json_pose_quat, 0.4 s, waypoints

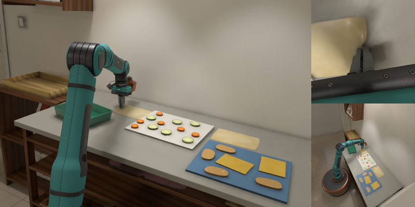R 796 193 19, 0 -6 -100, 9 99 -6, 3. Camera -574 -574 600, 87 35 -33, 40 -92 7
{"arm": {"position": [0.796, 0.193, 0.019], "rotation": [0.000, -0.046, -0.999, 0.029], "gripper": 0.003}}

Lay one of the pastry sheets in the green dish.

{"arm": {"position": [0.787, 0.098, 0.151], "rotation": [-0.001, -0.046, -0.999, 0.029]}}
